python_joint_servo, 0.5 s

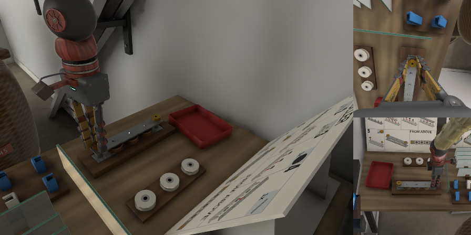R joints -12 11 35 110 0 23 -67, 461 94 68, 0 0 -100, -98 20 0, 24. Torso joints 258. Camera 790 -201 418, -32 76 -56, 91 42 5
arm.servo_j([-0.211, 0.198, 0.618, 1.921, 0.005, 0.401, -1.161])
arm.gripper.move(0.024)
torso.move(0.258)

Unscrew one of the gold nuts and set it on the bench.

arm.servo_j([-0.211, 0.193, 0.624, 1.917, 0.002, 0.405, -2.281])
arm.gripper.move(0.014)
